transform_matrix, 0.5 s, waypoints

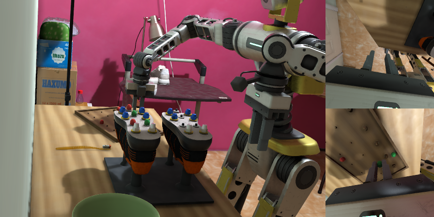R 310 -438 855, 1 1 -100, -98 19 -1, 15. L 330 359 1047, 0 0 -100, -14 -99 0, 30. Base. Camera 892 1043 1350, -41 -87 -28, -91 39 12
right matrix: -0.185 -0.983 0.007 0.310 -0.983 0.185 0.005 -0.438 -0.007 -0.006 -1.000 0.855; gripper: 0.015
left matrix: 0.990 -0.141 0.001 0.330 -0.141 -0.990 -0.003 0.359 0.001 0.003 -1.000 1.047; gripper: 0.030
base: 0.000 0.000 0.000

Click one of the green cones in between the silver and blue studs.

right matrix: 0.368 -0.930 -0.003 0.325 -0.930 -0.368 -0.001 -0.281 0.000 0.003 -1.000 0.956; gripper: 0.000
